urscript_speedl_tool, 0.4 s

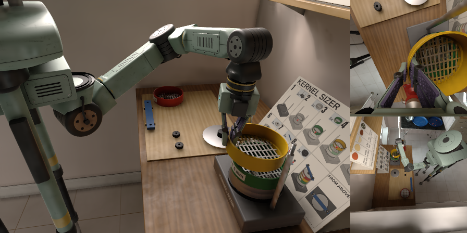R 145 382 491, -3 100 1, 100 3 -9, 6. Base. Camera 593, 1 54 84, 100 -1 0

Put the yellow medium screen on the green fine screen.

speedl(in_tool([0.010, 0.041, 0.027, 0.01, -0.01, -0.01]), a=5)
rq_move(255)
set_base([0.000, 0.000, 0.000])
